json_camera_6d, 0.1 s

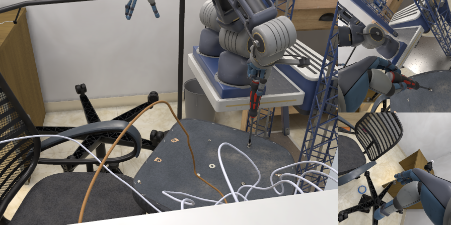R -91 -337 1220, 0 86 51, -98 9 -16, 81, tips 13 -10 103, 18 89 104, 3 90 105, -11 90 102. L 243 -67 956, -1 83 55, -4 55 -83, 21, tips 13 -20 104, 20 -52 104, 6 -55 105, -8 -37 47. Camera 1289, 1 -86 -51
{"right": {"position": [-0.091, -0.337, 1.220], "rotation": [0.179, 0.506, -0.844, -0.984, 0.089, -0.155], "gripper": 0.081, "thumb": [0.013, -0.010, 0.103], "index": [0.018, 0.089, 0.104], "middle": [0.003, 0.090, 0.105], "ring": [-0.011, 0.090, 0.102]}, "left": {"position": [0.243, -0.067, 0.956], "rotation": [0.999, 0.031, -0.029, -0.042, 0.551, -0.834], "gripper": 0.021, "thumb": [0.013, -0.020, 0.104], "index": [0.020, -0.052, 0.104], "middle": [0.006, -0.055, 0.105], "ring": [-0.008, -0.037, 0.047]}}

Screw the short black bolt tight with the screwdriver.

{"right": {"position": [-0.091, -0.337, 1.220], "rotation": [0.179, 0.506, -0.844, -0.984, 0.087, -0.156], "gripper": 0.081, "thumb": [0.013, -0.010, 0.103], "index": [0.018, 0.089, 0.104], "middle": [0.003, 0.090, 0.105], "ring": [-0.011, 0.090, 0.102]}, "left": {"position": [0.242, -0.069, 0.956], "rotation": [0.964, -0.127, 0.235, 0.266, 0.534, -0.803], "gripper": 0.005, "thumb": [0.013, -0.043, 0.097], "index": [0.019, -0.049, 0.104], "middle": [0.005, -0.039, 0.097], "ring": [-0.008, -0.036, 0.047]}}
